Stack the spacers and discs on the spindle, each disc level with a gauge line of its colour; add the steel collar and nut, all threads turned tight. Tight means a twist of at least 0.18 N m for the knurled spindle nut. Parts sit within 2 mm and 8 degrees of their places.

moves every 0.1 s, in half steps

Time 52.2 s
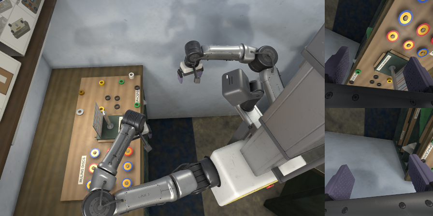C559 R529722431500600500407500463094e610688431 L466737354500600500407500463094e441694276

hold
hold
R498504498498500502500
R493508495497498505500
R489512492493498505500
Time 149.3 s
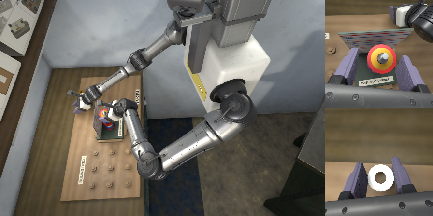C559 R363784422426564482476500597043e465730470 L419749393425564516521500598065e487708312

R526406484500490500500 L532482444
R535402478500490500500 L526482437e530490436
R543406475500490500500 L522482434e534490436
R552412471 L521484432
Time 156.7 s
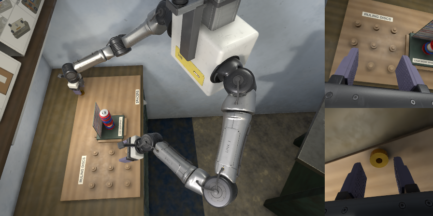C559 R362788460500600500512500599049e435721488 L448743339423564496495500600065e544695289

hold
hold
R500504500
R500510500
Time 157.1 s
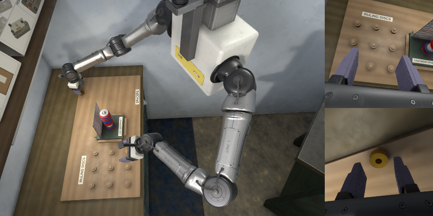C559 R362789460500600500512500599049e435721488 L448743339423564496495500600065e544695289

R500518500
R500524500
R500526500
R500526500
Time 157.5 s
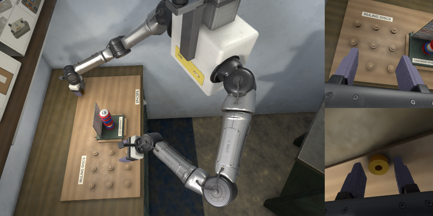C559 R362794460500600500512500599049e435721485 L448743339423564496495500600065e544695289

R500520500
R500514500
hold
hold
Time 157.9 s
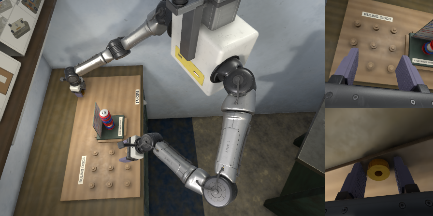C559 R362796460500600500512500599049e434721483 L448743339423564496495500600065e544695289

hold
R500500500500500500479
hold
hold
hold
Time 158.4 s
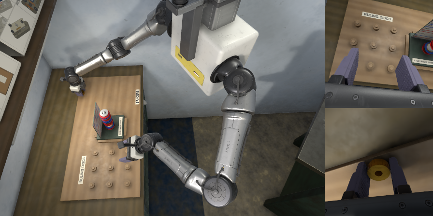C559 R362796460500600500512500599034e434721483 L448743339423564496495500600065e544695289

hold
hold
R500494500
R500480500500500500492
R505462495500498500500
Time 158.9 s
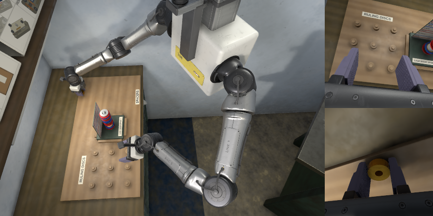C559 R362795460500600500512500599034e435721484 L448743339423564496495500600065e544695289

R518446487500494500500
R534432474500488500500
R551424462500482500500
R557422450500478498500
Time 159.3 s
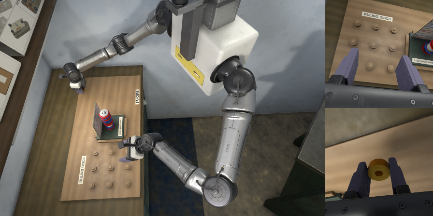C559 R368781455499600500504500600034e439723494 L448743339423564496495500600065e544695289

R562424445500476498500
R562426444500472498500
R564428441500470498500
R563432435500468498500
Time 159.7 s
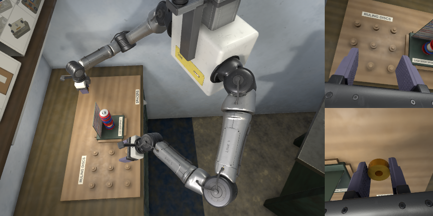C559 R382765443500600500484500599034e441723499 L448743339423564496495500600065e544695289

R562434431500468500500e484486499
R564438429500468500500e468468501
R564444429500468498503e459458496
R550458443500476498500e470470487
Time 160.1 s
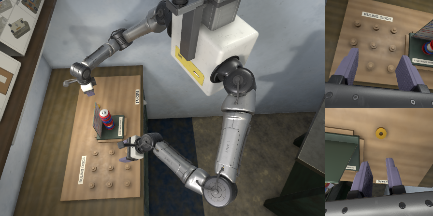C559 R394753430499600500464499593026e436718499 L448743339423564496495500600065e544695289

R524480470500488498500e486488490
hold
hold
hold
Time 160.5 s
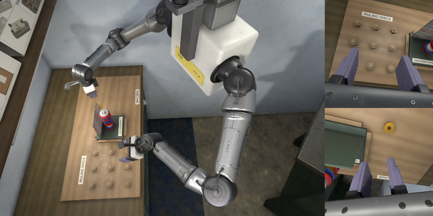C559 R398749425500600500457500590029e434716497 L448743339423564496495500600065e544695289

hold
R498510502500502500521
R497524505
R493544507500506500500
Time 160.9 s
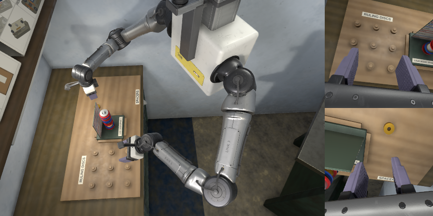C559 R398752425500600500458500591047e434717498 L448743339423564496495500600065e544695289

R489560510500510500500
R486576514500514500500
R485588519500516500500
R485592519500518500500
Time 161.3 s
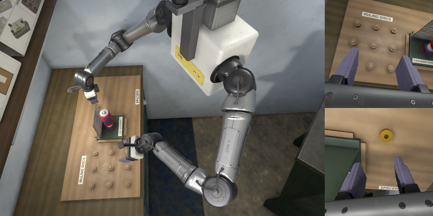C559 R395767428500600500467500594050e438720498 L448743339423564496495500600065e544695289

R484590517500518500500
R486580514500514502500
R488566512500510502500
R491548508
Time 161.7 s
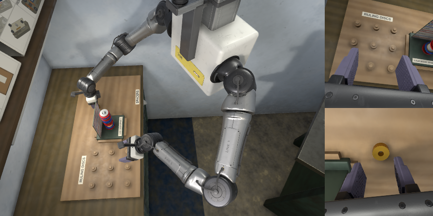C559 R392785431500600501477500597050e441725495 L448743339423564496495500600065e544695289

R495532505
hold
R500504502
hold
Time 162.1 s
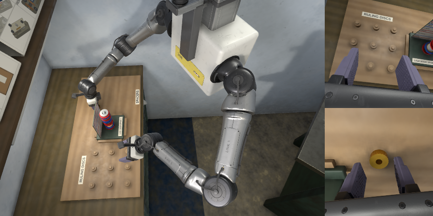C559 R392789432500600500477500597050e441725494 L448743339423564496495500600065e544695289

hold
R500508500
R500516500e509510492
R500524500
R500528498498500500500
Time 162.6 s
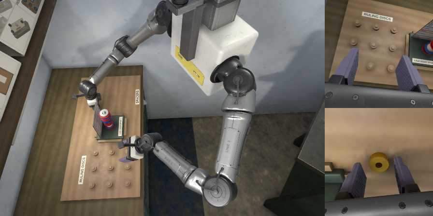C559 R391791432500600500477500597050e443727493 L448743339423564496495500600065e544695289

R500526500
R500520502
hold
R500504500
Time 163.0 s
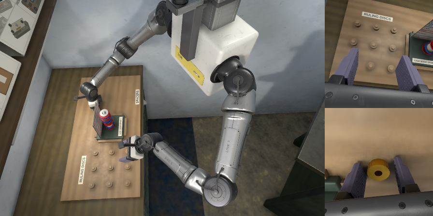C559 R391796432500600500477500597050e443728492 L448743339423564496495500600065e544695289

hold
R500500500500500500479
hold
hold
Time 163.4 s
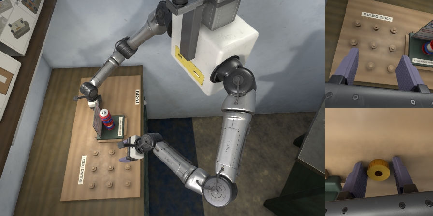C559 R391796432500600500477500597047e443728492 L448743339423564496495500600065e544695289

hold
hold
hold
R500492500
R500480500500500500492
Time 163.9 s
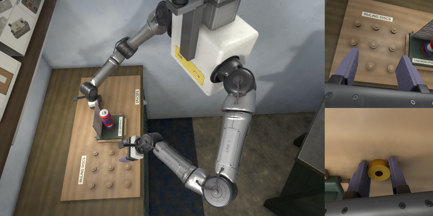C559 R392796432500600500477500597034e443728492 L448743339423564496495500600065e544695289

R500460498500498500500
R500436498500494500500
R501414494500488500500
R506400489500482500500
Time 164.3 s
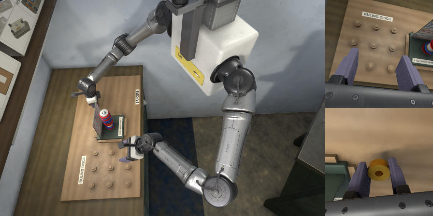C559 R392783432499600500473500596034e441724496 L448743339423564496495500600065e544695289

R510392484500476498500
R515390477502470498500
R519392469502468500500
R526396459500466500500
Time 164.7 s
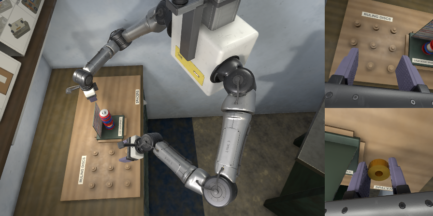C559 R395760427499600500454500589034e435717498 L448743339423564496495500600065e544695289

R536406450500466498500e464464479
R545418438500466498500e453450473
R551436427500470500500e451448461
R558460418500472500500e459460446
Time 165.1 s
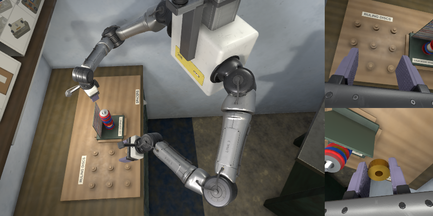C559 R404742415499600500434500575034e426708492 L448743339423564496495500600065e544695289

R560484418500476498500e472478438
R555506426500482498500e490500439
R541516443500488500500
R528516461
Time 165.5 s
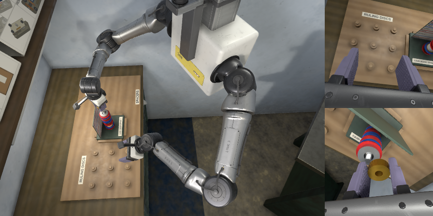C559 R414742400500600500425500566034e423707480 L448743339423564496495500600065e544695289

R515510479
hold
R500500498
hold
hold
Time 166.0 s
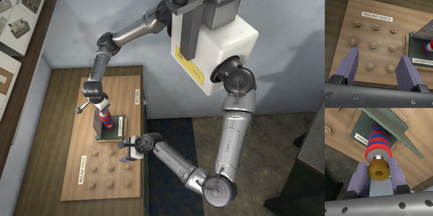C559 R417744396500600500424500565034e424708477 L448743339423564496495500600065e544695289

R500502500
R500504498
R500506498
R500508498
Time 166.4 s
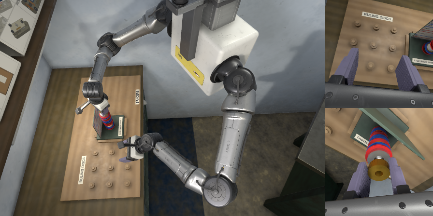C559 R417745396500600500424500565034e424708477 L448743339423564496495500600065e544695289

R500508500
R500508500
R500510500
R500512500
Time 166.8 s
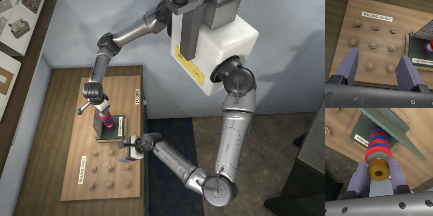C559 R417746396500600500424500565034e424709477 L448743339423564496495500600065e544695289

R500498500
hold
hold
hold
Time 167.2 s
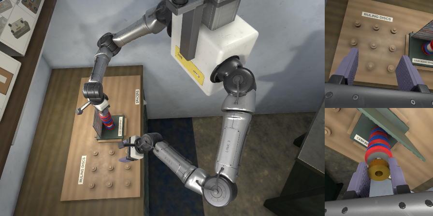C559 R417746396500600500424500565034e424708477 L448743339423564496495500600065e544695289

hold
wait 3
R500498502
R500500502
R500502500
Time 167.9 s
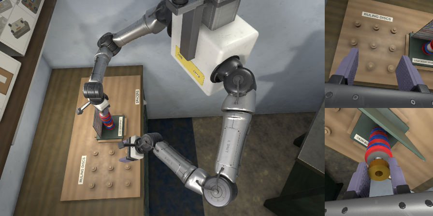C559 R417746396500600500424500565034e424708477 L448743339423564496495500600065e544695289

R500506500
R500506500
R500506500
R500506500
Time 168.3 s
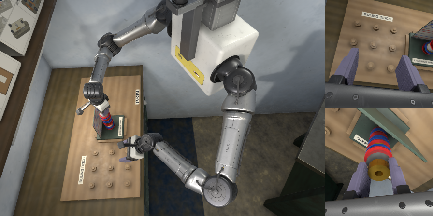C559 R417747396500600500424500565034e424709477 L448743339423564496495500600065e544695289

R500506500
R500506500
hold
hold
